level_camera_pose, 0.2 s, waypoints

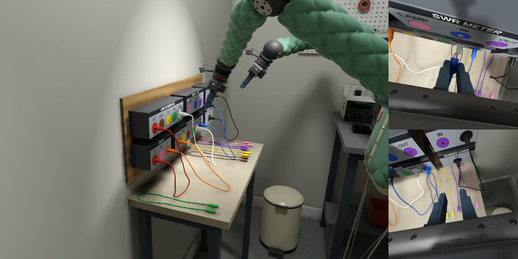R 241 211 1377, -55 81 21, 36 0 93, 25. L 66 276 1247, -35 93 14, 36 0 93, 14. Base. Camera 1321, 0 30 95, 100 -1 0
R560553594445581521536500593025 L516569562465593514536500593014 B500500500

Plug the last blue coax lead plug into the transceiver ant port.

R560553594445581522536500593025 L516569562465593513536500593000
